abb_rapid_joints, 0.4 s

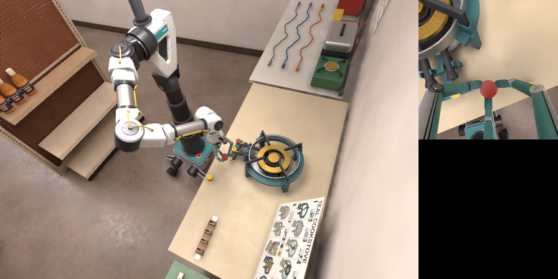R joints 81 50 -111 110 -122 63 27, 468 -193 112, 26 -3 -97, -69 -71 -16, 26, tips 0 -19 199, 17 11 199, -16 9 198. Torso joints 523. Base. Camera 887 -695 1222, -41 41 -82, 83 54 -14
MoveAbsJ [81.2,50.2,-110.7,110.4,-122.1,62.8,26.5], vmax, fine, tool0;
g_MoveTo 25.6;
Set_thumb [0.0,-18.7,198.6];
Set_index [17.2,11.1,199.3];
Set_middle [-15.9,9.4,198.3];
Set_torso [523.4];
Set_base [0.0,0.0,0.0];

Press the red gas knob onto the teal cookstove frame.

MoveAbsJ [80.4,35.2,-106.4,106.3,-118.2,70.1,34.2], vmax, fine, tool0;
g_MoveTo 10.2;
Set_thumb [0.0,1.3,192.2];
Set_index [-9.5,-7.1,187.2];
Set_middle [10.1,-5.4,187.3];
